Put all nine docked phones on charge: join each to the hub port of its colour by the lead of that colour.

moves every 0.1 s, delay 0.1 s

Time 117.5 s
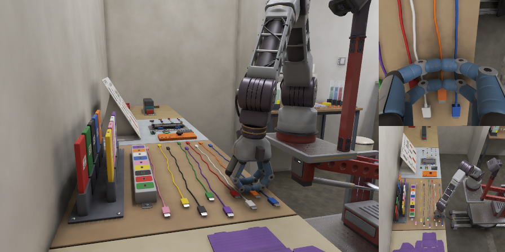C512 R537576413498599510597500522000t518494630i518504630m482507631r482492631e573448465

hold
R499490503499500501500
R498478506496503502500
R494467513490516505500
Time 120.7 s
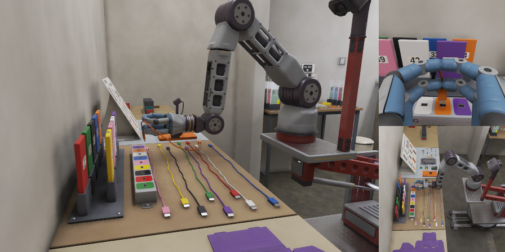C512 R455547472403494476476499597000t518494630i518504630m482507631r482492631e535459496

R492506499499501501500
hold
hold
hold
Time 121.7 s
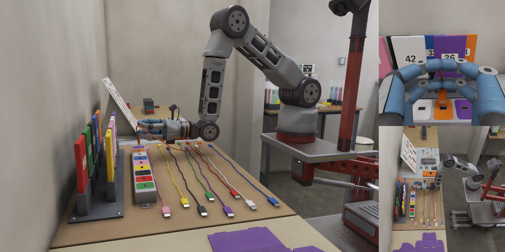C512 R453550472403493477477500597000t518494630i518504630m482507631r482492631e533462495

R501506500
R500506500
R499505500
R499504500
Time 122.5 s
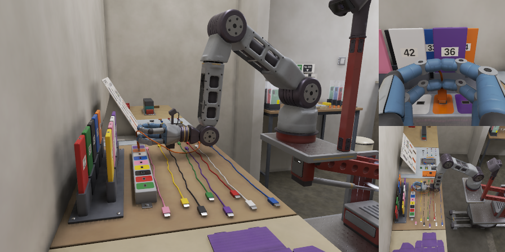C512 R453553472403493477477500597000t518494630i518504630m482507631r482492631e530466494

R501504500
R502504500
R502505501
R502507501
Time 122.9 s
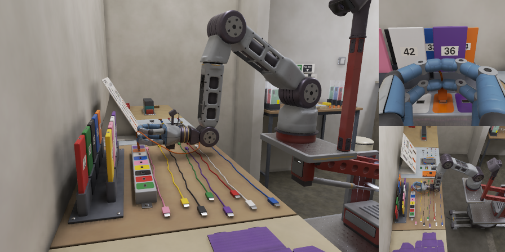C512 R453554472403492477477500597000t518494630i518504630m482507631r482492631e530466494

R501508500
R501510500
R501512500
R501511500
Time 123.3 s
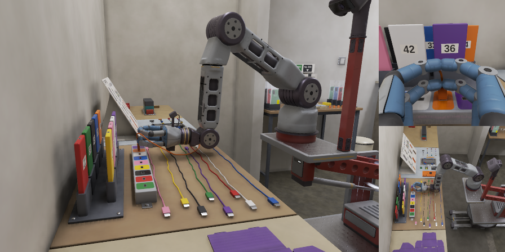C512 R453556472403492477477500597000t518494630i518504630m482507631r482492631e529468494

R501512500
R501514500
R499501500500500500500
R500500500500500499500
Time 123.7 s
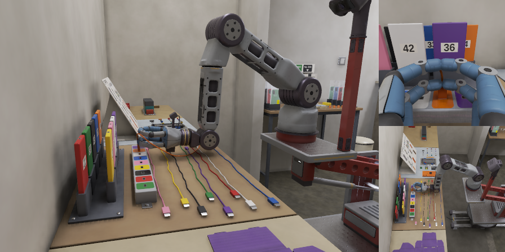C512 R453556472403492477477500597000t518494630i518504630m482507631r482492631e529468494

R500501499
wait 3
R500500500
hold
hold
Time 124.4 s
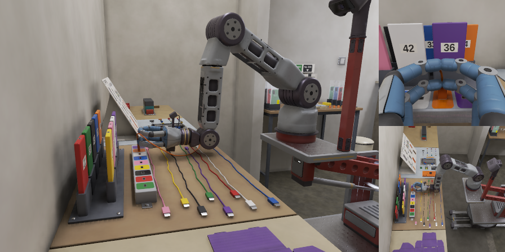C512 R453556472403492477477500597000t518494630i518504630m482507631r482492631e529468494

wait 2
Rt500506495i500489493m500487491r500514491
R500501499500500499500t500499498i500499497m500496495r500504495
Rt500491501i500509500m500507499r500494499
Rt500490501i500513501m500509499r500490499
Rm500511501r500489501
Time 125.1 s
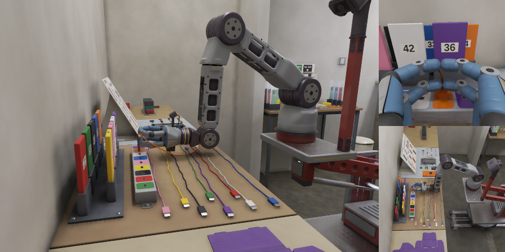C512 R453556472403493477477500597008t518487630i518511630m482511630r482489630e529468493

Rm500509501r500491501
Rr500497501
Rm500501500r500501500
Rm500498500
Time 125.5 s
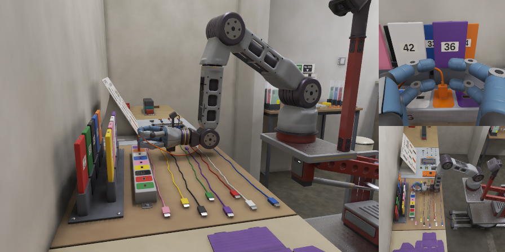C512 R453556472403493477477500597018t518483631i518517631m482519631r482482631e529468493

Rr500501500
R507498502501499499500
R516495504501499497500
R529487510508500493500
R541477517518500488500
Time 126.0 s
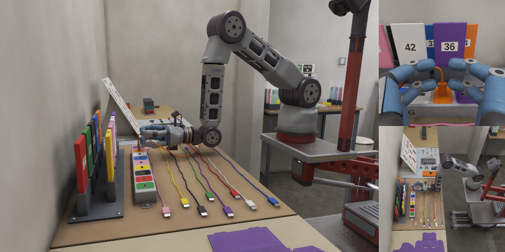C512 R458555473403497476476499597018t518483631i518517631m482517631r482483631e533461495

R544473522527499484500
R538478524534498481500
R533482526537495479500
R531485528538491477500
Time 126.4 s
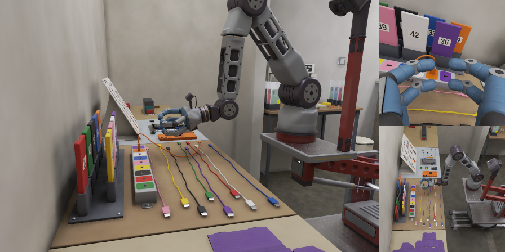C512 R475546483407529480470465588018t518483631i518517631m482517631r482483631e560433508

R528489528535488477500
R523495524526487479500
R518499521519488482500
R515500520517488483500
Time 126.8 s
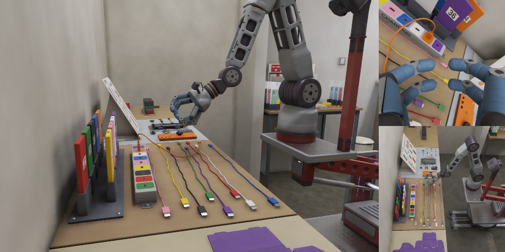C512 R486543493422560486446444562018t518483631i518517631m482517631r482483631e579423518

R515501518515488483500
R516504518511486482500
R517507519508485481500
R517508520507484480500
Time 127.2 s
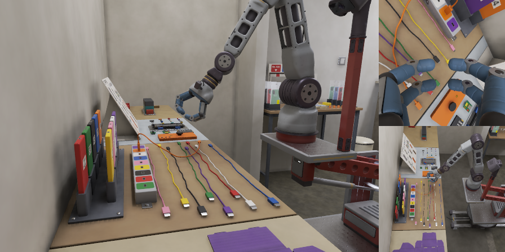C512 R494544502445582487420451534018t518483631i518517631m482517631r482483631e588420525

R520517522505483477500
R525529526501482472500
R525538524498486473500
R519542516498494479500
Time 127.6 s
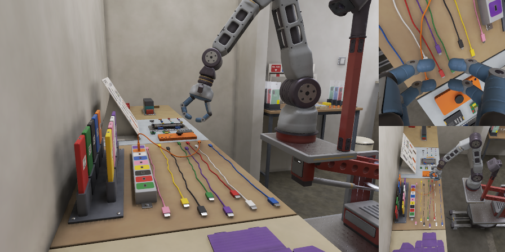C512 R504553512481596482402482510018t518483631i518517631m482517631r482483631e576423528

R512539508500499486500
R505528503500500492500
R502516501
R501506500500501499500
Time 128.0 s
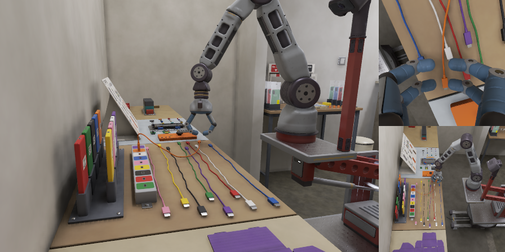C512 R509568515499598480400500507018t518483631i518517631m482517631r482483631e563429529

hold
R499500500500500500500
hold
hold
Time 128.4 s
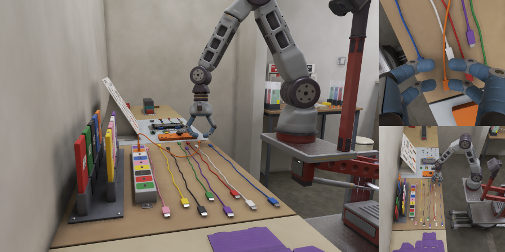C512 R509569515499598480400501507018t518483631i518517631m482517631r482483631e563429529

R499505500500496500500
R497510500500492500500
R497513501500493501500
R499513501
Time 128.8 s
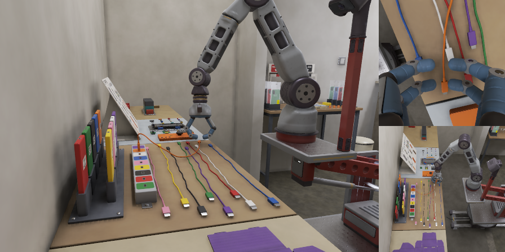C512 R508571515501598480400501501018t518483631i518517631m482517631r482483631e560431529

R500512500
R500508500
R500504500
hold
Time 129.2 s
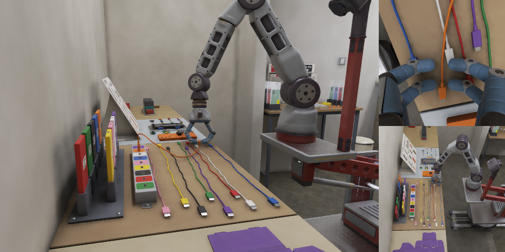C512 R508576515500598480400500499018t518483631i518517631m482517631r482483631e556433529

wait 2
R500501500
R500503500
R500505500
R500500500
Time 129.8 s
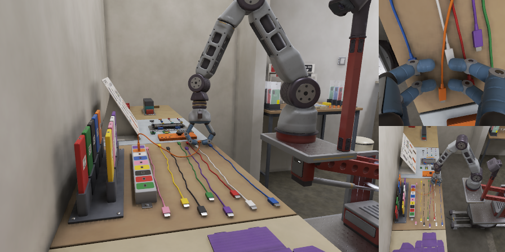C512 R508576515500598480400499499018t518483631i518517631m482516630r482483630e555434529

hold
hold
hold
hold
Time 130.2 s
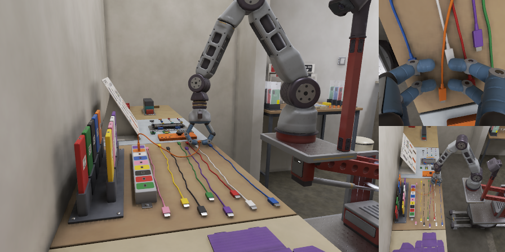C512 R508576515500598480400500499018t518483631i518517630m482517630r482483631e556433529

hold
Rt500502500i500498500m500498500r500502500
R500501500t500505500i500495500m500495500r500505500
hold
Rt500504500i500495500m500495500r500505500
Rt500503500i500495500m500495500r500505500
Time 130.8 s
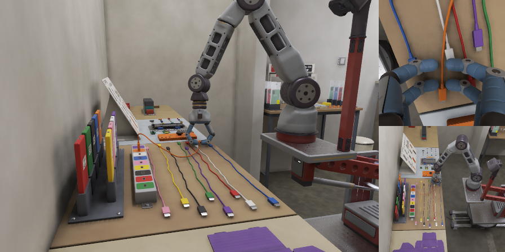C512 R508576515500598480400500499009t518488631i518513630m482513630r482487630e555434529

Rt500503500i500495500m500495500r500505500
Rt500503500i500495500m500495500r500505500
Rt500504500i500495500m500495500r500505500
Rt500504500i500495500m500501500r500499500
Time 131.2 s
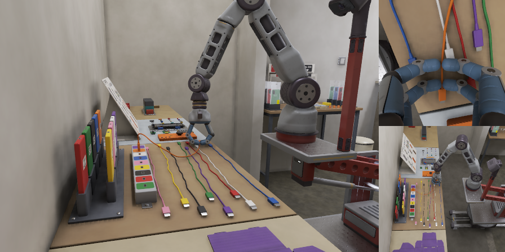C512 R508576515500598480400500499000t518492631i518507631m482508631r482491631e555433529

Rt500504500i500495500m500501500r500499500
Rt500505500i500495500
Rt500505499i500494499
Rt500506499
Rt500503497i500496497m500497499r500503499
Rt500506495i500491494m500493496r500507496
